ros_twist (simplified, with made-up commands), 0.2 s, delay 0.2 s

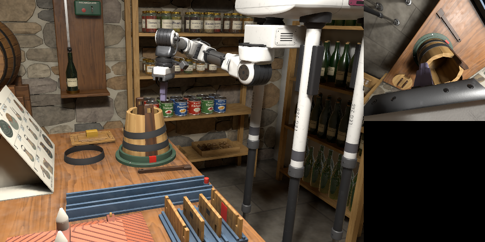R 585 -74 226, 4 0 -100, 60 80 3, 0. Base. Camera 935 1109 502, -33 -90 -29, -94 33 2

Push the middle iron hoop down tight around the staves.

twist: {linear: {x: -0.009, y: 0.004, z: -0.129}, angular: {x: -0.06, y: -0.01, z: 1.05}}
gripper: {position: 0.000}
cmd_vel: {linear: {x: 0.000, y: 0.000}, angular: {z: 0.00}}
